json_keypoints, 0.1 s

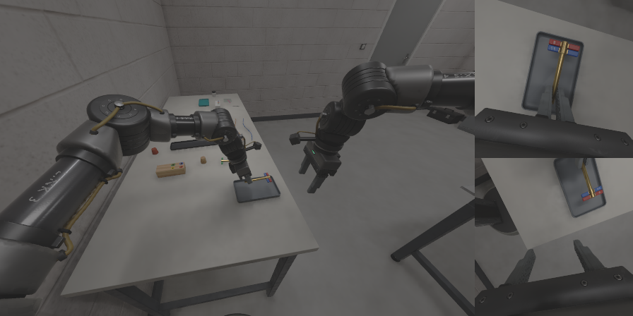R 487 -224 1008, 0 12 -99, 100 0 0, 72. L 595 -51 897, 5 -35 -94, -98 -17 1, 9. Base. Camera 137 -1 1375, 78 0 -62, -1 -100 0
{"right": {"points": [486.5, -238.3, 1127.2, 441.0, -224.6, 1007.8, 533.0, -224.1, 1008.2]}, "left": {"points": [588.5, -9.2, 1008.8, 580.8, -53.7, 896.7, 608.9, -48.8, 896.4]}, "base": [0.0, 0.0, 0.000]}

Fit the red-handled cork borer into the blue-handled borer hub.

{"right": {"points": [486.1, -237.9, 1127.2, 440.6, -224.3, 1007.8, 532.6, -223.9, 1008.3]}, "left": {"points": [587.9, -8.6, 1005.2, 584.6, -52.5, 893.1, 604.3, -49.0, 893.0]}}
